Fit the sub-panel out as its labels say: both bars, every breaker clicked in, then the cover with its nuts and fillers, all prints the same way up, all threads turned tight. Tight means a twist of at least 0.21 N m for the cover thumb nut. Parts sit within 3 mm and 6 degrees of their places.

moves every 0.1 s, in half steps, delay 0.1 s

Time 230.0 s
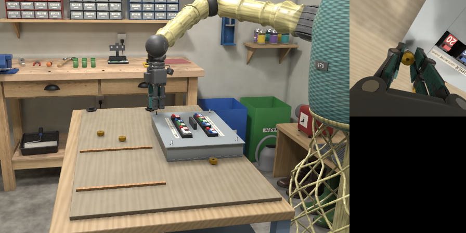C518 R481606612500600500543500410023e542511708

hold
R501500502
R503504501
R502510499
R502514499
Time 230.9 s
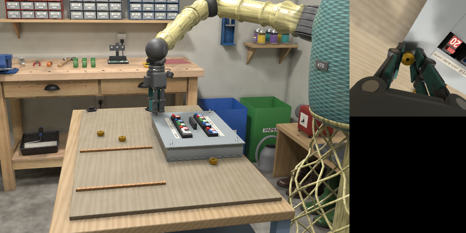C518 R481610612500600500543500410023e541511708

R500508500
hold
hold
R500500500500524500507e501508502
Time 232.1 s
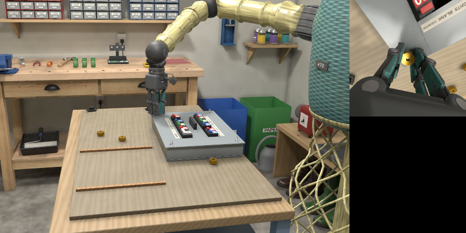C518 R481612612500600500433500425024e541512708

R500498500499600498500
R500498500501602497500e501500502
R502498499502602499500
R502498499502602499500
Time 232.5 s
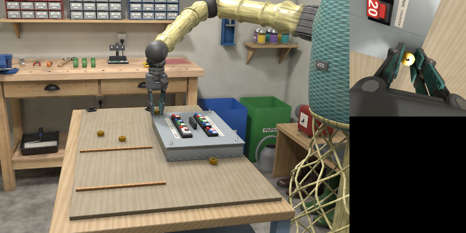C518 R481612612500600499400500492023e541512708

R502498499500602500500e499500498
R502498499500600500500
R502498499499602498500e500506500
R502498499501602497500
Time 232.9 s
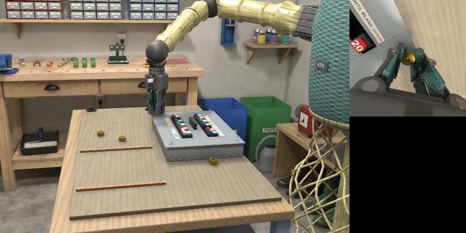C518 R481612612500600499422500562023e541512708

R502498499499600498500
R502498499500602500500e500504500
R502498499500602500500
R500498500499602498500
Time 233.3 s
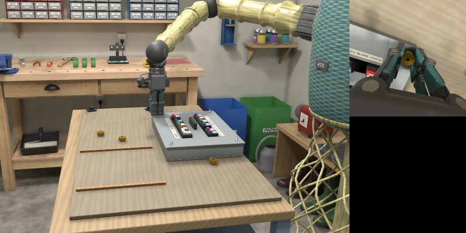C518 R481612612499600499486501599023e541512708

R500498500501600497500e500498500
R502498499502602499500
R502498499500602500500e500504500
R502498499500602500500
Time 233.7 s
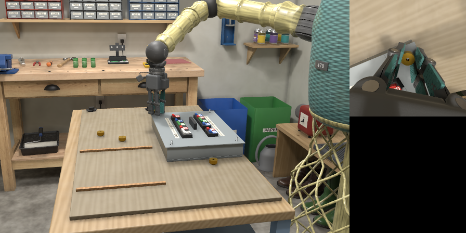C518 R481612612499600499557501582023e541512708

R500498500500602500500
R500498500500600500500e499498498
R500498500500588500500
R500498500500570500500e500504500
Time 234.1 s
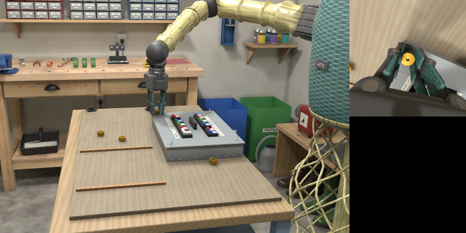C518 R481612612499600499596501529023e541512708

R500498500500544500500
R500498500500518500500
hold
hold
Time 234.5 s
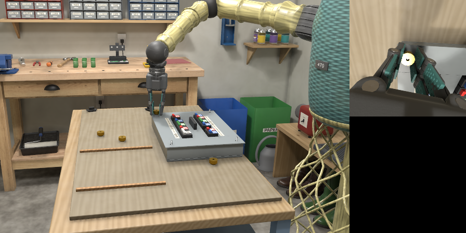C518 R481612612499600499600501494023e541512708

R502498499500474500512
R502498499500446500500
R502498499500420500500e500502500
R501498497500404500500
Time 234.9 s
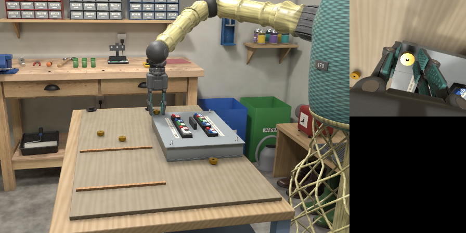C518 R481612612499600499598501520035e541512708

R500500500500398500500e500502500
R499498498500396500500
R502500499500394500500e500500500
R501498497501394502500
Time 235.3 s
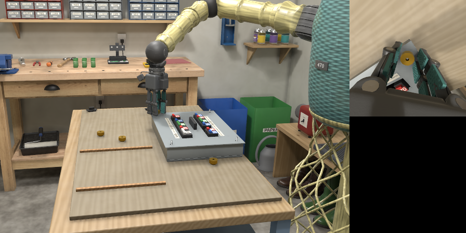C518 R481612612500600499556501583036e541512708

R502500499501396502500e501504502
R499498498500396500500
R500500500500396500500e501506502
R500498500500396500500
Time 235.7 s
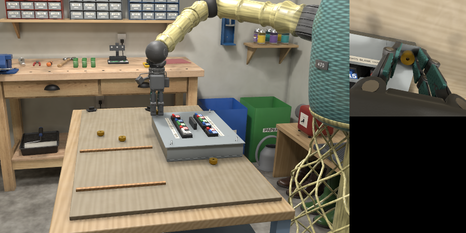C518 R481612612500600499492501600036e541512708

R502498499500396500500
R501498497501396502500e500500500
R501498497499396503500
R500500500500394500500
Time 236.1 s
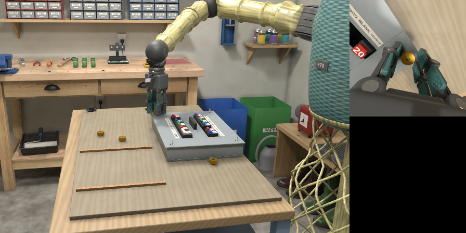C518 R481612612500600499418500557036e541512708

R500498500500396500500e501502502
R501498497500396500500
R502500499500396500500
R500498500500396500500e500498500
